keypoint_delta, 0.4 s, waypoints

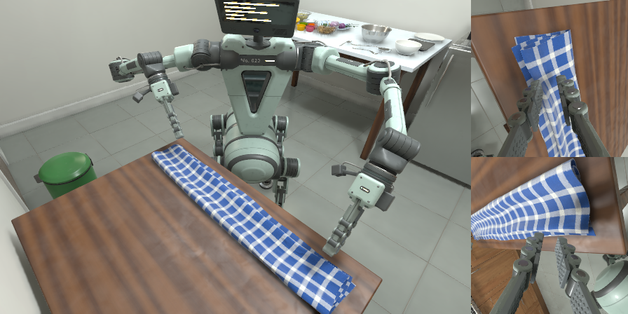R -177 502 734, 36 77 -52, -8 58 81, 20. L 220 512 332, -45 78 -44, -56 -63 -54, 23. Camera 1339, 1 63 77, 100 -2 0

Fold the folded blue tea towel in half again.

R529483481470528516465523533 L488492503508512507516511515
